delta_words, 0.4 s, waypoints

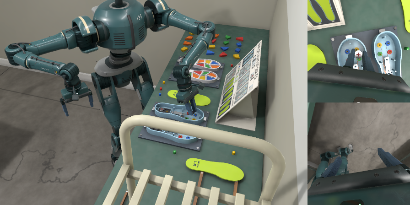R -368 878 996, -1 100 1, -86 0 -51, 110. L 165 937 1029, 28 92 -26, -66 -1 -75, 22. Base. Camera 1850, -2 65 76, 100 2 0

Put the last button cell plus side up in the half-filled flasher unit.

R right 0 L left 91 up 5 away 44 tipaway 1 cw 5 close 6 B500500500
